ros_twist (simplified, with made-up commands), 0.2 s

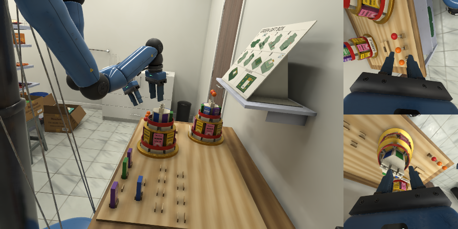R 459 132 267, 14 7 -99, -55 83 -2, 43. L 384 408 152, 46 -35 -81, -59 56 -58, 36. Base. Camera 339 -821 523, 20 92 -33, 98 -17 11

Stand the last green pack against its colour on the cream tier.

right_twist: {linear: {x: -0.154, y: -0.151, z: -0.064}, angular: {x: 0.13, y: -0.16, z: -0.67}}
right_gripper: {position: 0.043}
left_twist: {linear: {x: 0.000, y: 0.000, z: 0.000}, angular: {x: 0.00, y: 0.00, z: 0.00}}
left_gripper: {position: 0.036}
cmd_vel: {linear: {x: 0.000, y: 0.000}, angular: {z: 0.00}}
